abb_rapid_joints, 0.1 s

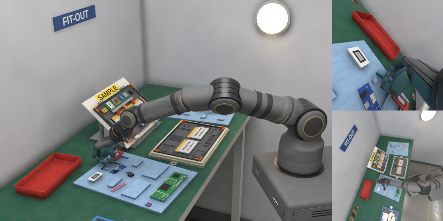R joints -4 63 -38 64 44 26 -10, 664 -189 19, 2 -2 -100, 88 -47 3, 0, tips 15 31 91, 16 45 92, 5 37 56. Torso joints 494. Base. Camera 618 1064 764, -12 -90 -41, -99 15 -3
MoveAbsJ [-4.4,63.0,-38.4,63.6,44.1,26.4,-10.2], vmax, fine, tool0;
g_MoveTo 0.0;
Set_thumb [14.8,31.2,90.6];
Set_index [15.7,44.8,91.7];
Set_middle [5.5,36.8,55.6];
Set_torso [494.4];
Set_base [0.0,0.0,0.0];

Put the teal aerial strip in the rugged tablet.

MoveAbsJ [-0.4,63.6,-34.6,60.7,46.3,28.4,-12.0], vmax, fine, tool0;
Set_thumb [15.6,36.2,88.2];
Set_index [16.7,40.0,88.8];
Set_middle [5.5,36.8,54.3];
Set_base [0.0,0.1,0.0];
